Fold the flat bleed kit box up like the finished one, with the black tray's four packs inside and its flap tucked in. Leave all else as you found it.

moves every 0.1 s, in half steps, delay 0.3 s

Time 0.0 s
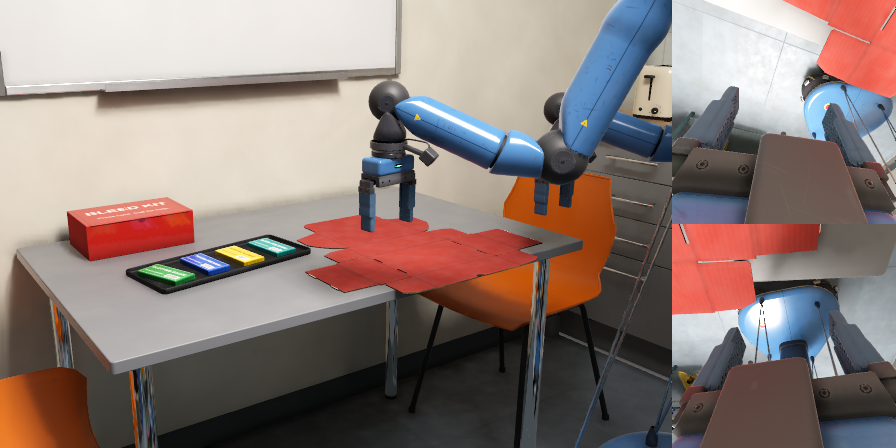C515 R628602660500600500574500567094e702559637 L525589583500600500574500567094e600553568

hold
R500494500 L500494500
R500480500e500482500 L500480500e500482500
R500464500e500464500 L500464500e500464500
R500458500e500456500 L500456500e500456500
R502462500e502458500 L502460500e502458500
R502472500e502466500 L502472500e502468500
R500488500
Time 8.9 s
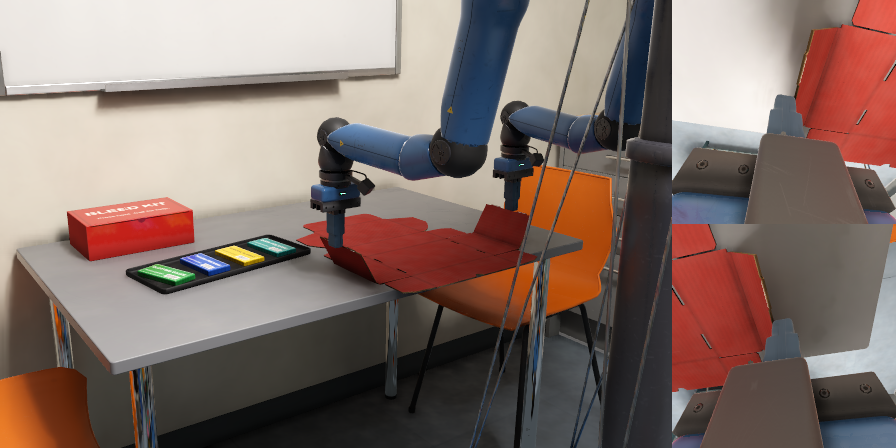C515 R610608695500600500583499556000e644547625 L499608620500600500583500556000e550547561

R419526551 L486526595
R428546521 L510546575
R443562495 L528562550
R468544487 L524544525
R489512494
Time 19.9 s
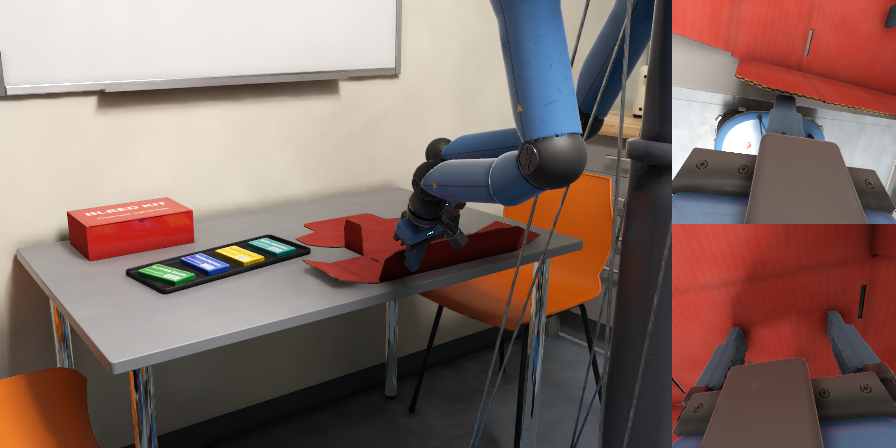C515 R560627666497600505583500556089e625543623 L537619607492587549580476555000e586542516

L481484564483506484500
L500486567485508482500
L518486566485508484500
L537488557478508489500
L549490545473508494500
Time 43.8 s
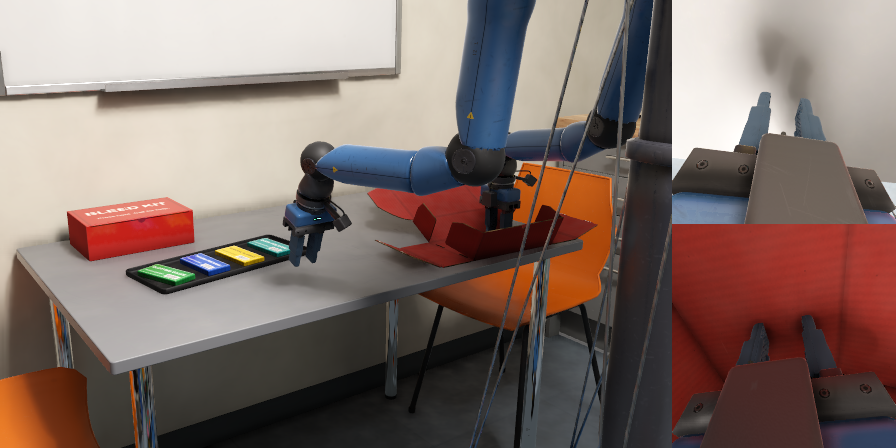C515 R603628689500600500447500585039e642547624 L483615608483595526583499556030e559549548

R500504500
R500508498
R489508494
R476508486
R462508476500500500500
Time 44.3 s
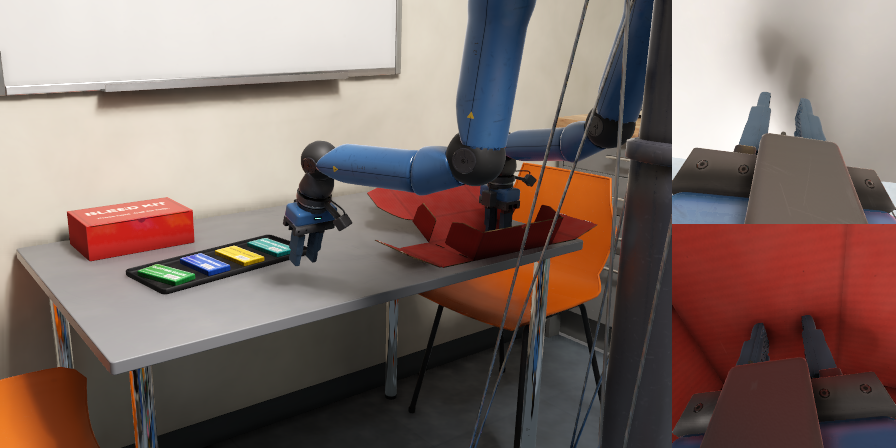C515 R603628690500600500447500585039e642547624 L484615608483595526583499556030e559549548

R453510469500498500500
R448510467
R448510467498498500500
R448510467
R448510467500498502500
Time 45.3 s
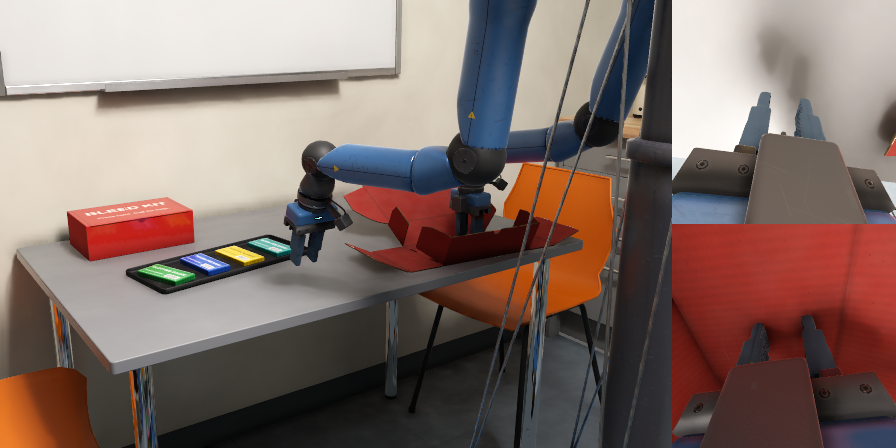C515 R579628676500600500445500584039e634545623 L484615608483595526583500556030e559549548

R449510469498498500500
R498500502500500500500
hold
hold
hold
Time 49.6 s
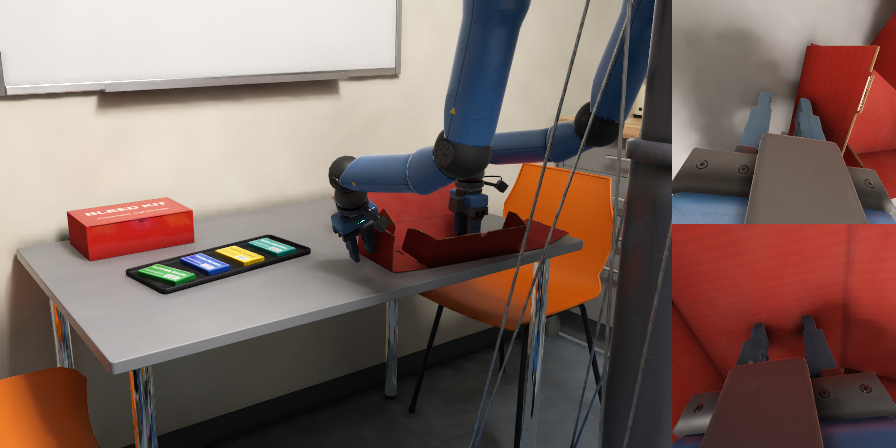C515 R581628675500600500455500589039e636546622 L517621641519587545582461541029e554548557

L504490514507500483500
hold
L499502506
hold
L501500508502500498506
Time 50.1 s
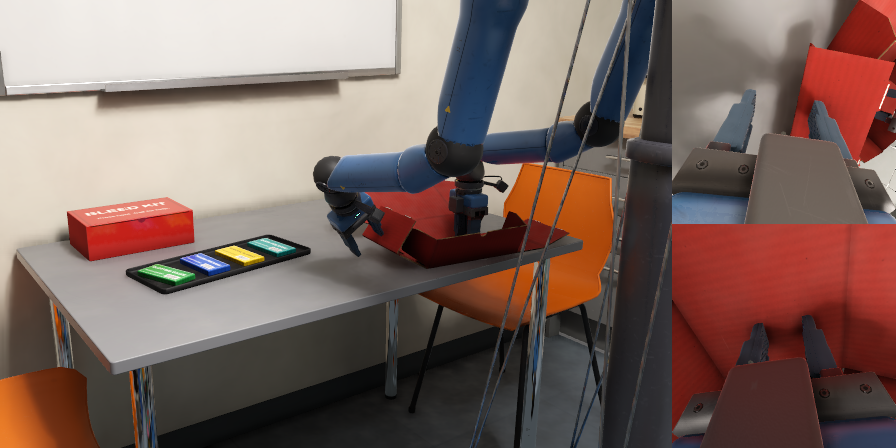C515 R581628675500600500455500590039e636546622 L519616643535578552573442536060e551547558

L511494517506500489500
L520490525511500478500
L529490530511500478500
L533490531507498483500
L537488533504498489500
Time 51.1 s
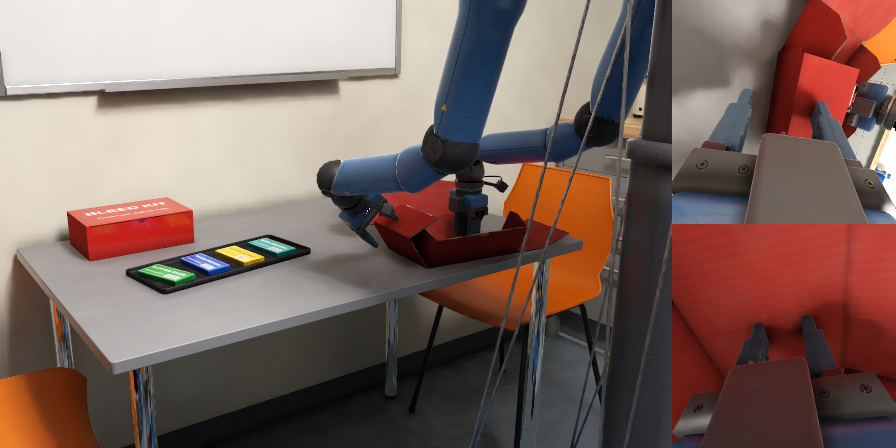C515 R581628675500600500456500590039e635546622 L531610652547566558562428531066e552547560

L540498524491500520500
L538500523492500515500
L536504521494500513500
L533510519494500511500
L521508515495500507500
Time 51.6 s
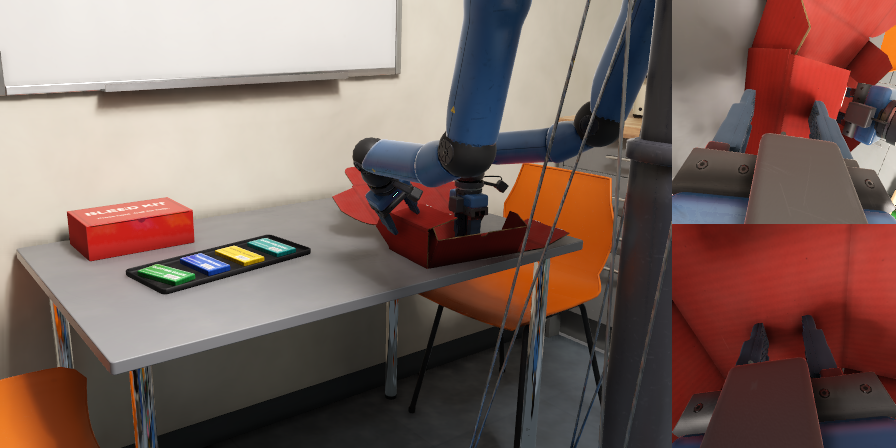C515 R581628675500600500456500590039e635546622 L543607659534578552574443536061e558548558

L503502506497500505500
L468478489495500509500
L433452472492500515500
L418438464487500522500
L418432466484500529500
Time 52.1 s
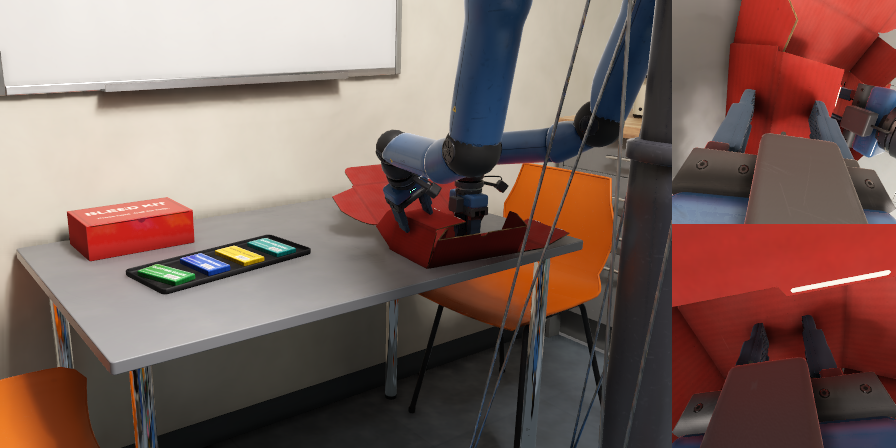C515 R581628675500600500455500590039e636546622 L548607661527583549579452539061e559548559

L429426472483500533500
L449426482483500533507
L505444507480500525500
L560472535478500516511
R502522500497500505500 L582504548479502509500
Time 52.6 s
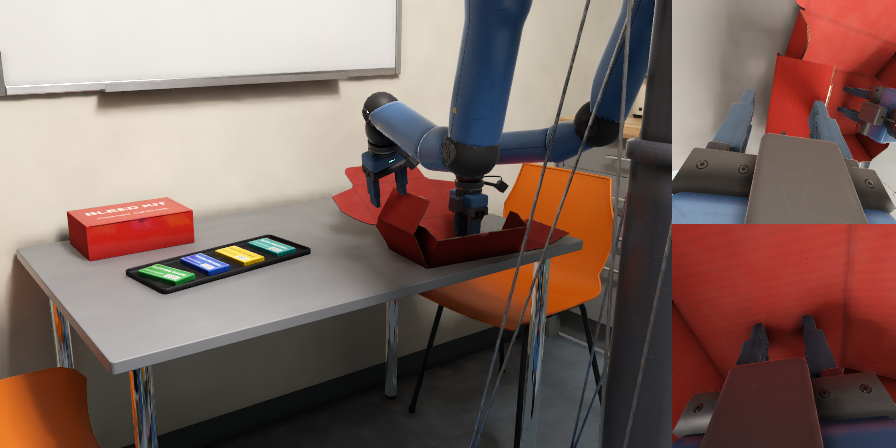C515 R581628675500600500455500590039e636546622 L528588651505593538587478543061e558548559

R502520500495500509500 L582532546481502505500
R502518500496500511500 L575556541482500503500
R502516500494500513500 L564572535484500500500
R502514500494500513500 L546586525488502498500
R502514500496500511500 L531596517489502496503
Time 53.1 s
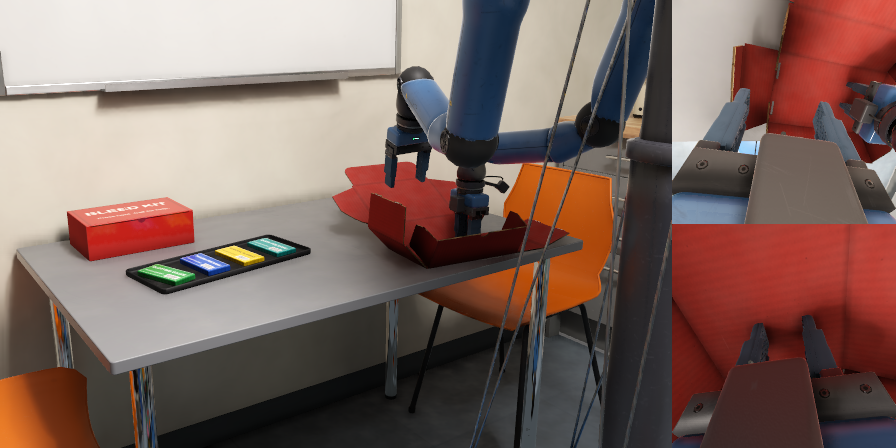C515 R581627675496600498455500590039e637546622 L545587660494598520589497545072e561545573

R502514500497500507500 L516604512489500496500
R502514500 L505604507491500495500
L501592504493500495500
L500576502
L500552502500500498500
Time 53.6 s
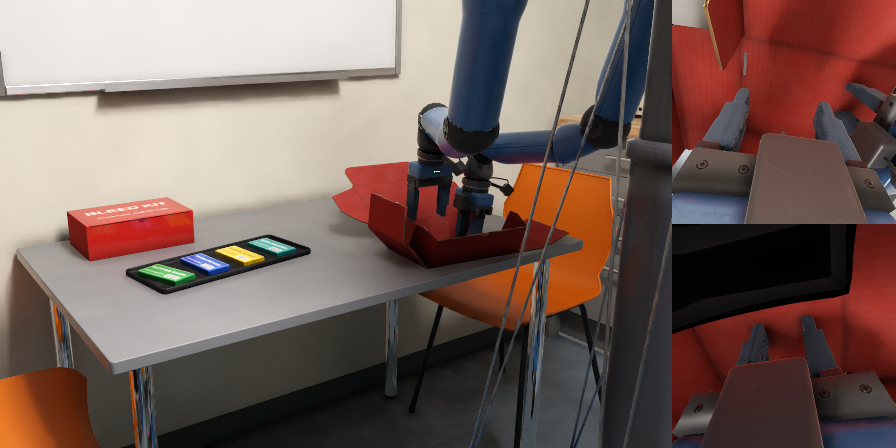C515 R581627675488599494456500590039e639547621 L555613665496600507590500544075e562540584

R504508499500500500503 L500532500
R508474501 L498524502
R513434504500500498512 L498524502
R511410508502500498500 L498526500
R514408512501500496511
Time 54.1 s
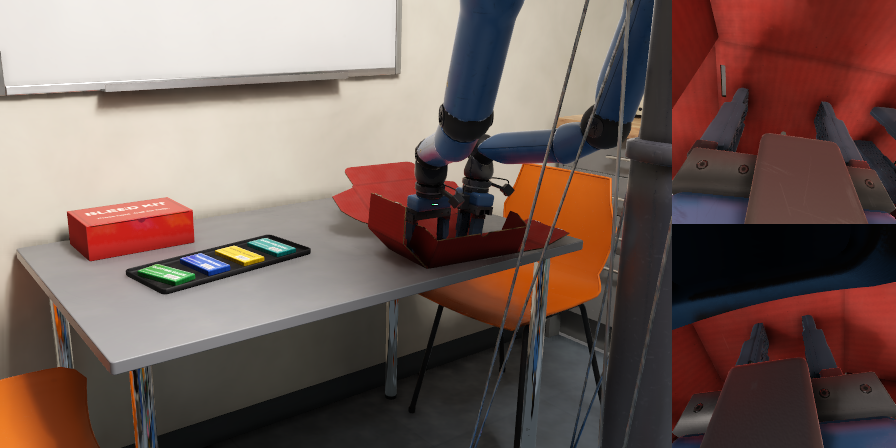C515 R581627675488599494456500590039e640547620 L555628665498600505590500545075e561537590

R516410522501500494500
R515418534503500491515
R517442560502500490500
R519466584502500490517
R519482598504500489500
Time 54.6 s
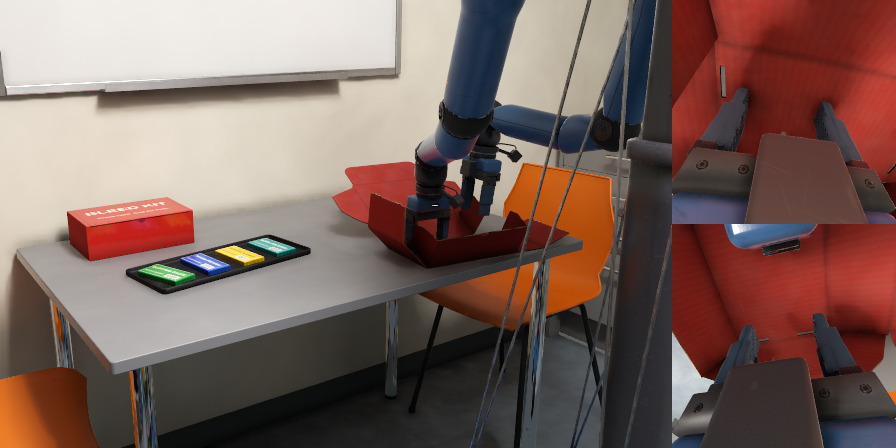C515 R586602678491600496456499590068e642547620 L555628665498600504590500544075e561536591

R517490595504500489500
R509496559
R501500522
hold
hold
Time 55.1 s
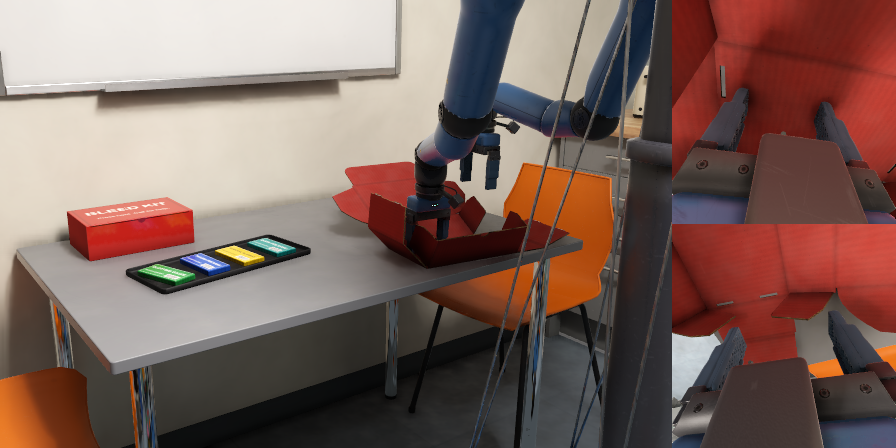C515 R591594699500600500456500590093e635542634 L555628665498600504590500544075e561536591

hold
hold
R497506509
R495508509
hold
R497504507
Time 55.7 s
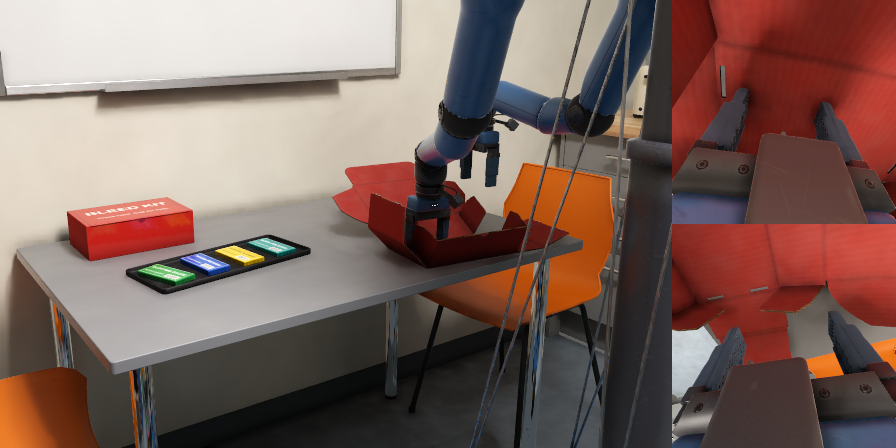C515 R591594700500600500456500590093e634542634 L555628665498600504590500544075e561536591

hold
hold
R497542505
R495574505
R497568505
R498544502
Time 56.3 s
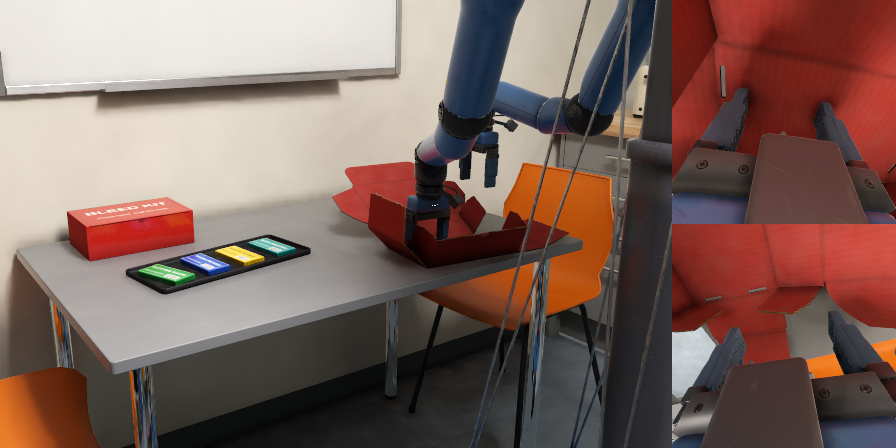C515 R590595701500600501456499590093e634542634 L555628665498600504590500544075e561536591

R505526491
R509514480
R514498470493500497500
R518484461487500494500
R521484454480500491500
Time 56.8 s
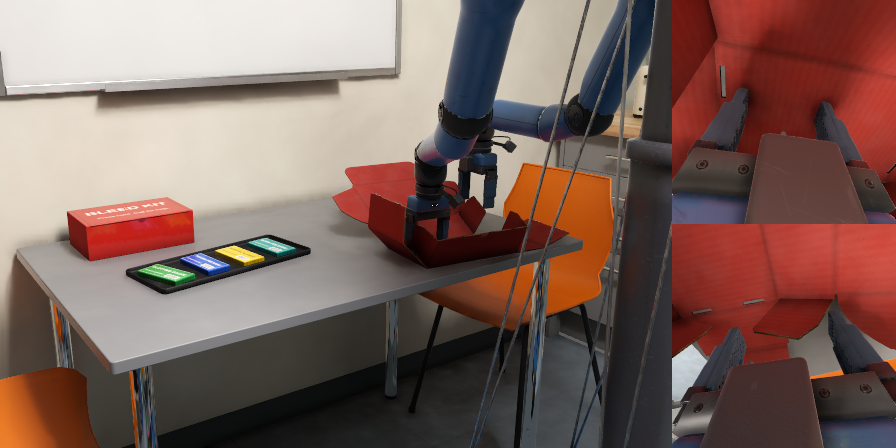C515 R591608699500600500456500590093e635543632 L555628665498600504590500544075e561536591

R523488452474500488500
R525496450472500486500
R525502450474500488500
R525510450480500491500
R522518456493500495500
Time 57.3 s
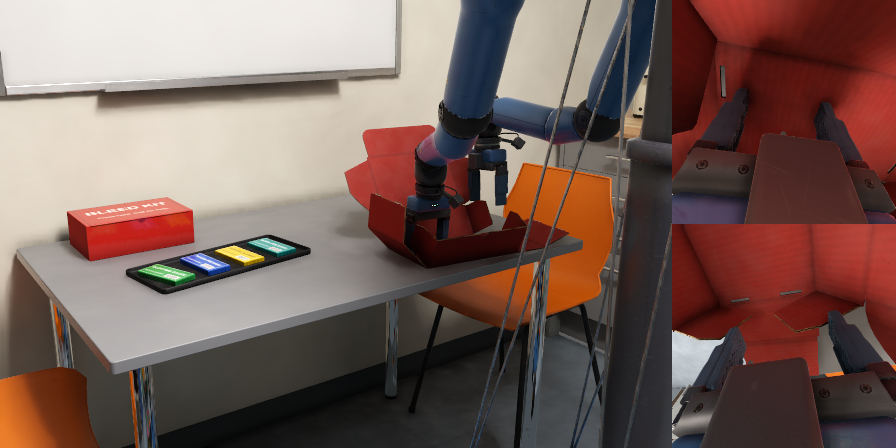C515 R597604686507599485456516589093e637544629 L555628665498600504590500544075e561536591

R512524476511500504500
R503526495524500512500
R494522515528500514500
R486514530526500512491
R488518526517500507500
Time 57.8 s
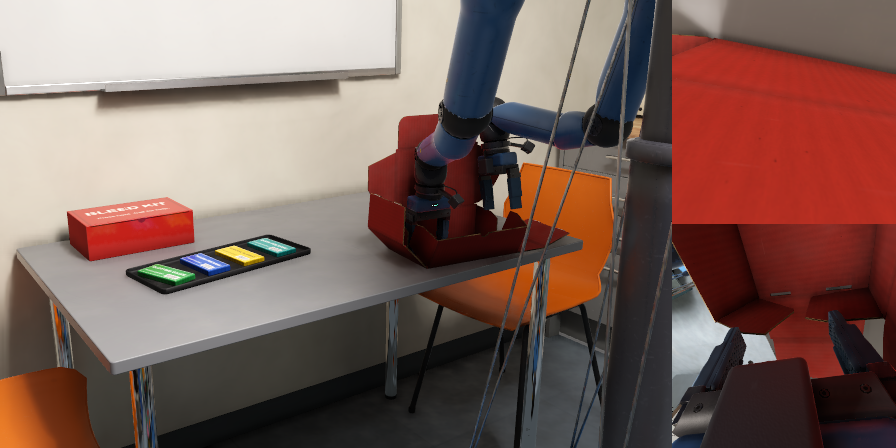C515 R602606676508598484457518588093e644548619 L555628665498600504590500544075e561536591

R490522512509500503483
R490522503502500502500
R490518500500500502493
R490520498
R490518498498500500492
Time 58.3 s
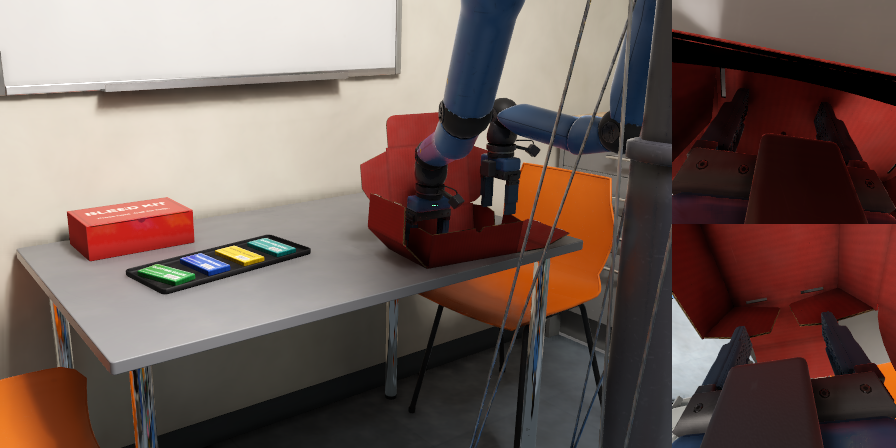C515 R599607680500600501456500590073e646548616 L555628665498600504590500544075e561536591

R490520498
R488518500498500500492 L498520500502500500496
R488522500 L498488500504500501500
R488520498 L496448501509500503494
R490520500 L496412503509500503500
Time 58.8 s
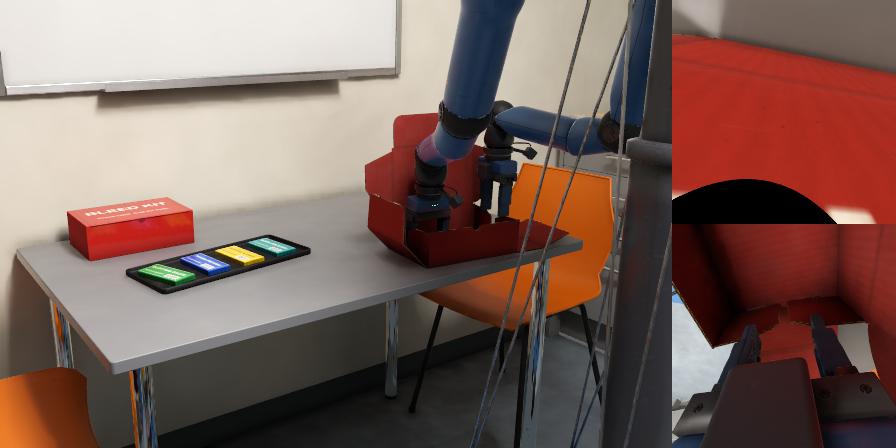C515 R597608679500600501456499590050e645548616 L555628665498600504590500544075e561536591

L496398499507500503496
L491394497509500503500
R497520505500500500500 L483396495508500501500
L470402486512500498500
R497522505 L456410476516500496500
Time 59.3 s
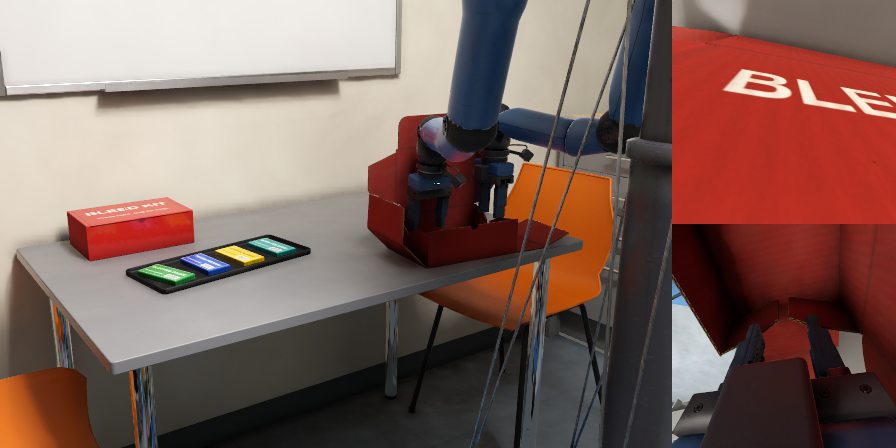C515 R595609678500600500456500590048e645548616 L554608665495599511590499544066e562543578

L440426467517498493500
L425444463517498491500
L415470458516498487500
L408498457514498486500
L406514458512498486500
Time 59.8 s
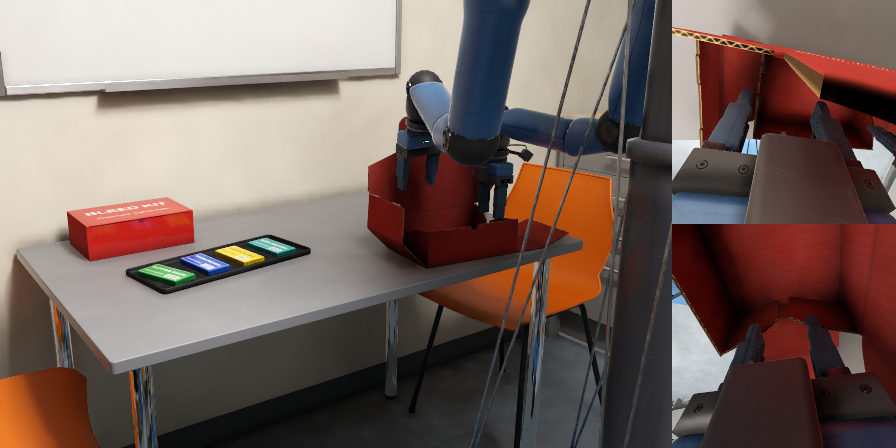C515 R595609678501600500456500590048e645548616 L543584658498597525589490544066e559546566

L407516460512500486500
L420536466514500484500
L442564477515498477500
L468588489512498474500
L488598500512500474500
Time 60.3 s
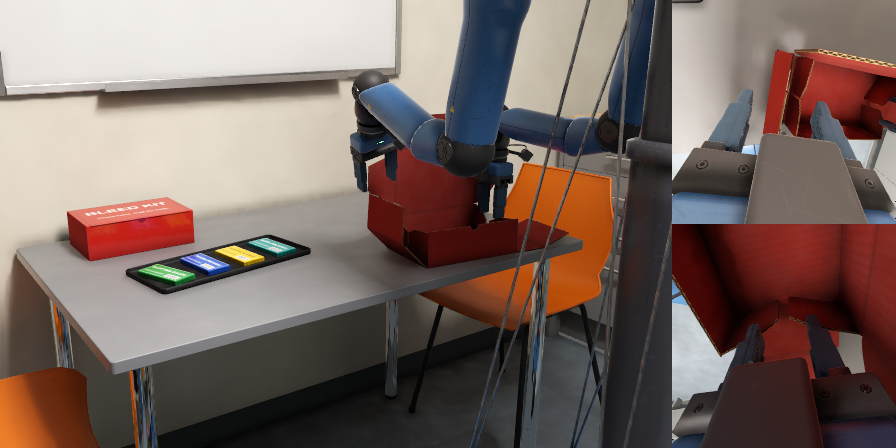C515 R595609678501600500456500590049e645548616 L519584645511591539586471542066e555548557

L499576504509500480500
R499522504 L500536502
L498508502
hold
hold
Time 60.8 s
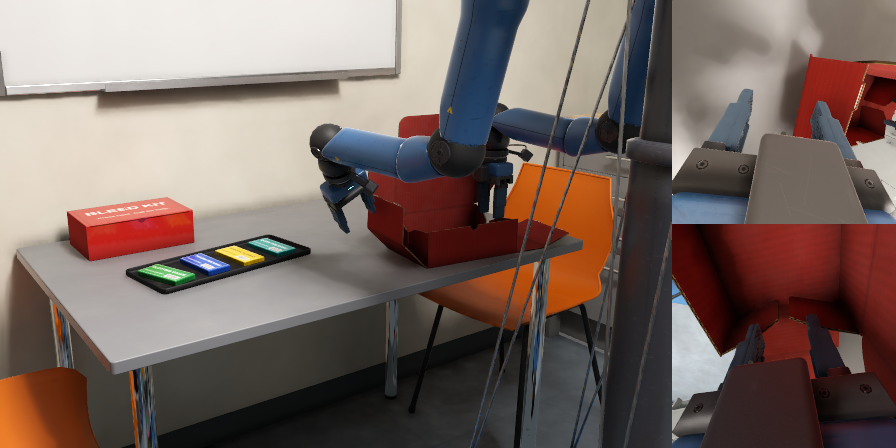C515 R595609678501600500456500590049e645548616 L514604642530582549577449538066e552547557

L501502504500500500500
R499522504500500500507 L501504506
L507506509502500498500
R497520505 L514506512501500494500
R497518505500500502500 L518508513501500494500
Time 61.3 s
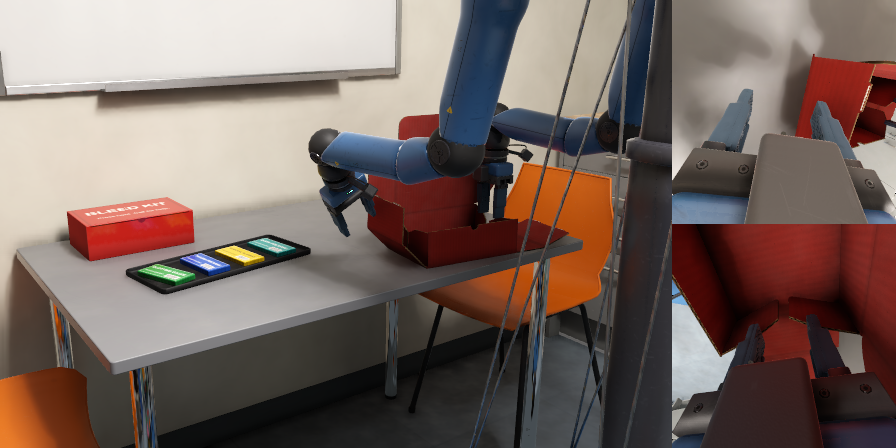C515 R595609678501600500456500590049e645548616 L514604642529582549577449538066e552548557

L516508514503500493500
L509506509
hold
R499518506
hold
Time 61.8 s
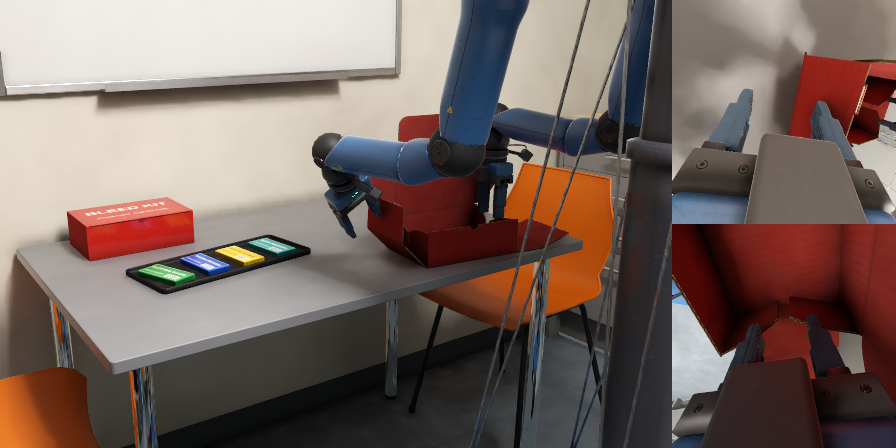C515 R595609678501600500456500590049e645548616 L518606645533579551575445537066e552548557

hold
hold
hold
hold
L501502506
hold
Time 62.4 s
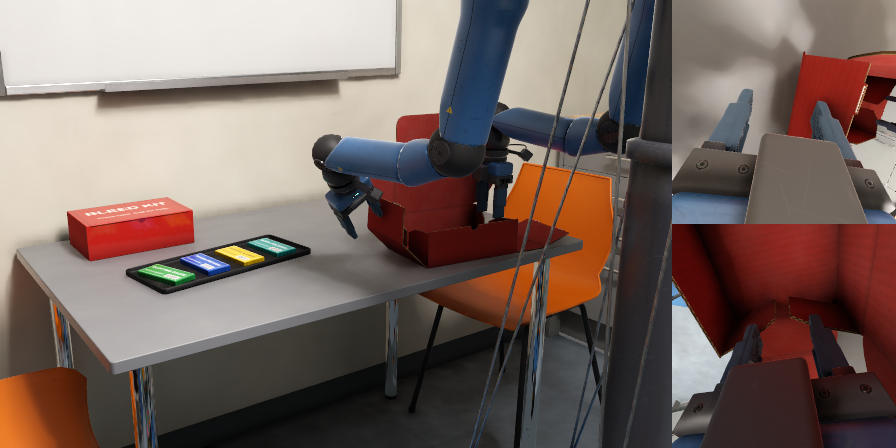C515 R595609678499600501456499590054e645548616 L518606644533579551575445537066e552548557

hold
L503502506
R503520504 L518498513503500493500
L536496525506500487500
L552498533506500485500
L558500536504500487500
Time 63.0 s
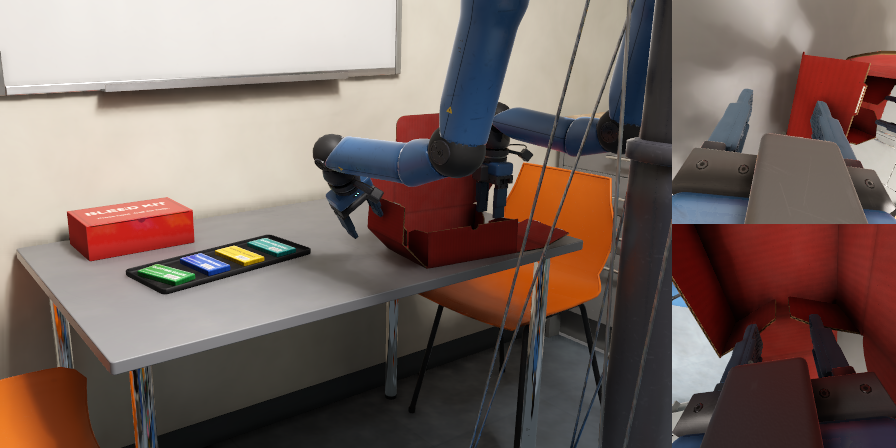C515 R595609678499600501456499590054e645548615 L519605645534579552575444536066e553548557

L556506536
L552512535500500500496
L547516531499500504500
L540518526496500511492
L536518523492500515500
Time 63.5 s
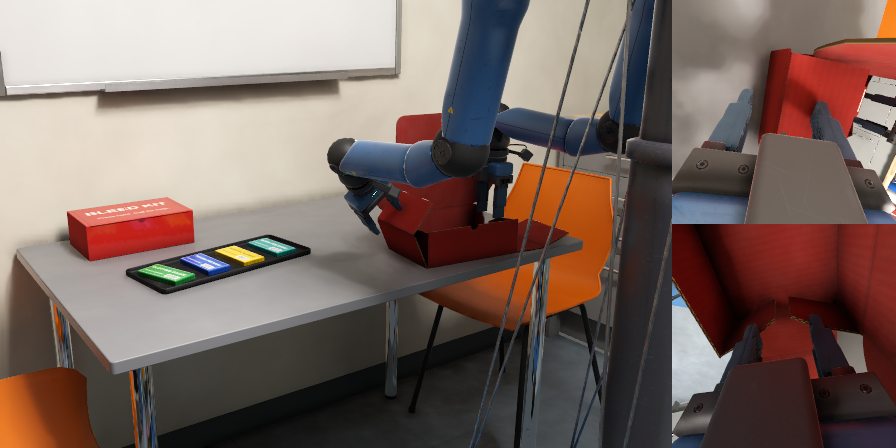C515 R595609678499600501456499590054e645548615 L533605653541573555569436534066e555548558

L531516519490500516495
L524518514491500520500
L518520511489500522500
L509524507486500526500
L505530503484500529494
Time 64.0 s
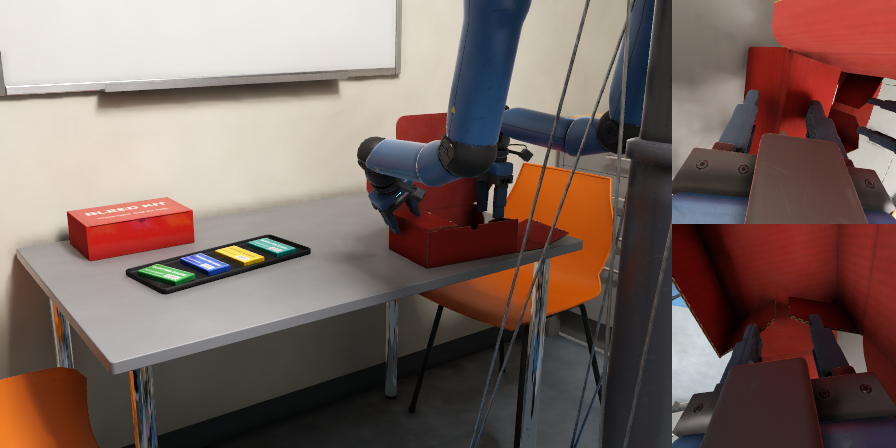C515 R595609678499600501456499590054e645548615 L543609659532580551576446537053e558548559

L503534504484500529496
L505536505484500529500
L503534504482500529500
L502532498480500527497
L501530492478500526497
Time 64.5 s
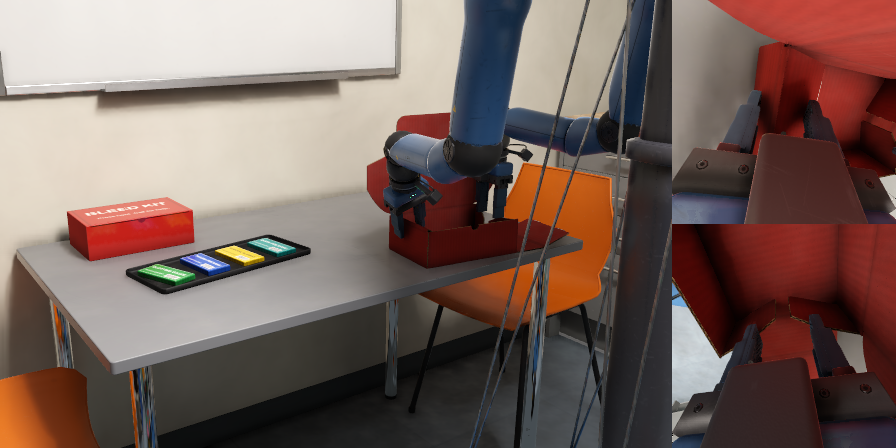C515 R595609678499600501456499590054e645548616 L544615659508592539586474543049e560548561

L498526488475500524486
L490520489475500524500
L485512492477500524475
L487506496486500516500
L492504499497500507490
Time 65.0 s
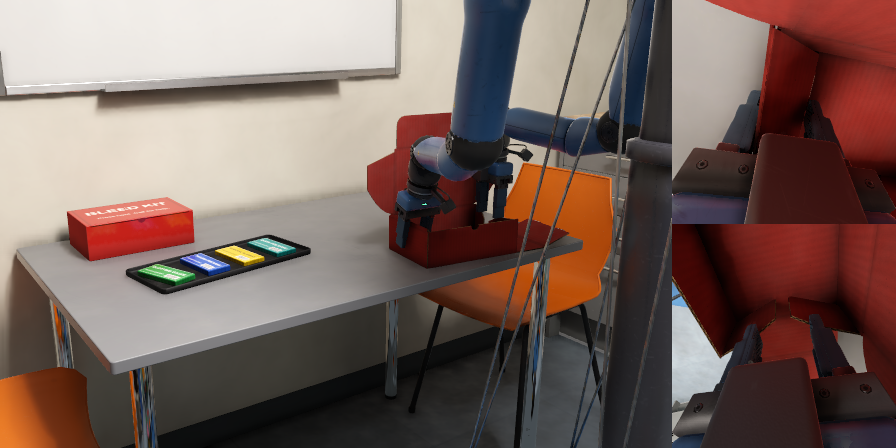C515 R595609678499600501456499590054e645548616 L545622657484597520589505545048e562546570

L494504501501500504490
L492502499501500504490
L490502498501500506490
L487500496501500504469
hold
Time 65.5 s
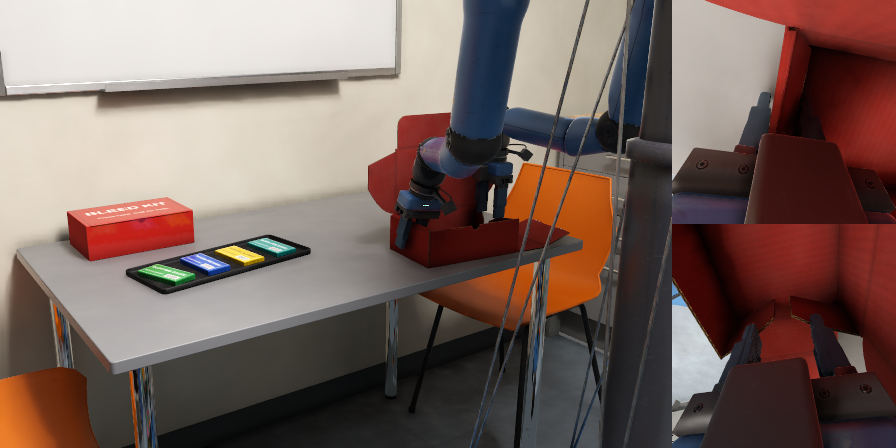C515 R595609678500600501456499590055e645548616 L542622656476596514588515544032e562545571

hold
hold
hold
hold
hold
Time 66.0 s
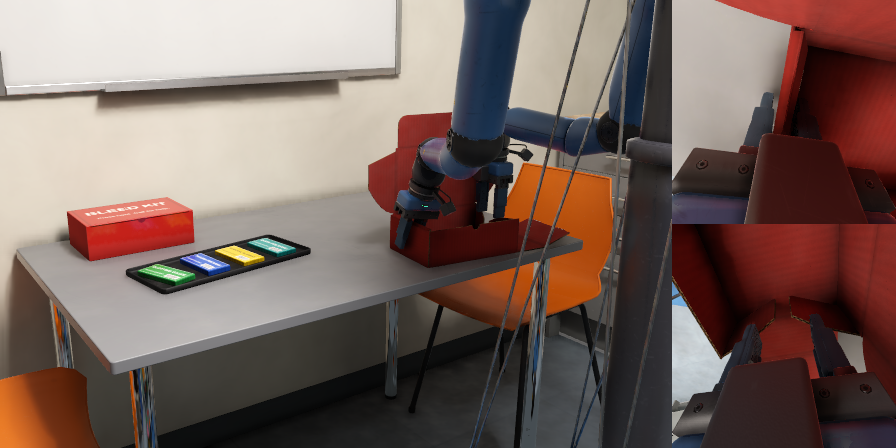C515 R595609678499600501455499590055e645548616 L541622655476596515588515544022e562546570

hold
hold
hold
hold
hold
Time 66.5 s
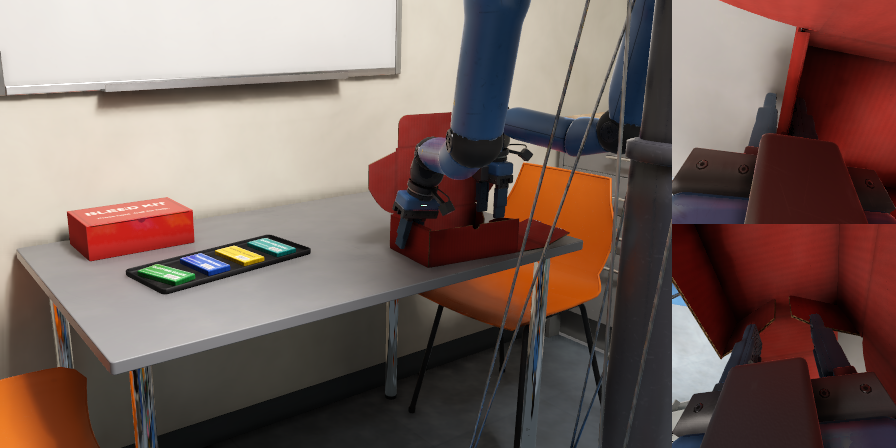C515 R595609678500600501455499589055e645548616 L541622655478596516589513544018e562546569

hold
hold
L494500499510502511510
L494496499522504513505
L490502498518502511500
